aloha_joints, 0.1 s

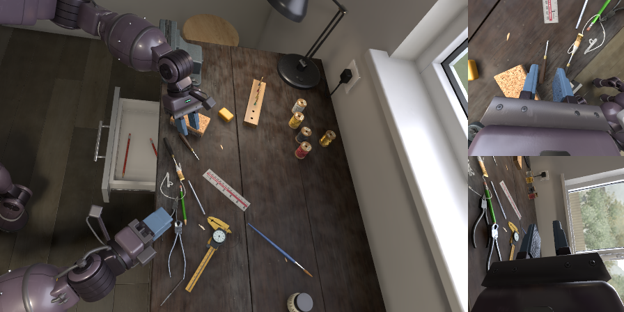R joints 54 14 -15 86 -102 33 -142, 774 31 905, 54 84 0, 0 0 100, 26. L joints 53 58 -21 88 71 -68 162, 763 333 841, 40 -36 -85, -67 -75 0, 28. Torso joints 144. Camera 797 -232 1639, 11 54 -83, 95 18 25
[0.919, 1.009, -0.360, 1.542, 1.245, -1.178, 2.820, 0.30, 0.938, 0.252, -0.270, 1.508, -1.779, 0.576, -2.477, 0.27, 0.144]

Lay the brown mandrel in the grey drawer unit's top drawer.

[0.922, 1.005, -0.365, 1.538, 1.240, -1.180, 2.821, 0.30, 0.938, 0.252, -0.270, 1.507, -1.779, 0.576, -2.477, 0.27, 0.144]
